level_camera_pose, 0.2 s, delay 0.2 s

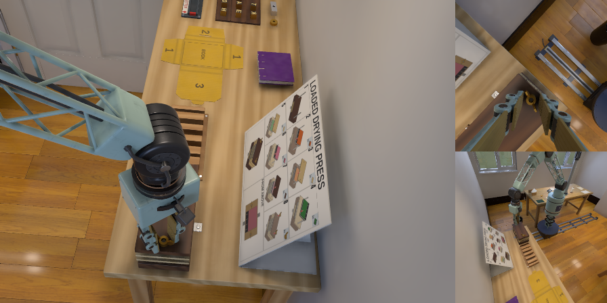R -57 856 398, 0 100 0, -84 0 -54, 35. Base. Camera 995, 8 80 59, 100 -10 0
R486714349500600500416500446035 B500500500

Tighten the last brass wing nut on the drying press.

R486714349500600500416500446014
